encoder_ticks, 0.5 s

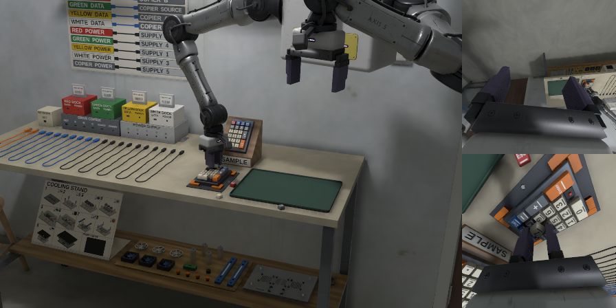R joints 1 77 -86 115 8 -38 3, 72 -421 62, 0 0 -100, 98 -18 0, 25. L joints 77 41 -58 102 85 -115 57, 523 225 537, 0 0 -100, 0 -100 0, 94. Torso joints 586. Base. Camera 1516 783 800, -74 -58 -35, -62 79 1
2065,2928,1066,3352,2140,1620,2083,25,2928,2510,1391,3207,3014,738,2701,94,586,0,0,2048

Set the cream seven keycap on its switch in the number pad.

2074,2938,1087,3306,2211,1673,2138,22,2928,2510,1390,3207,3014,737,2701,94,586,0,0,2048
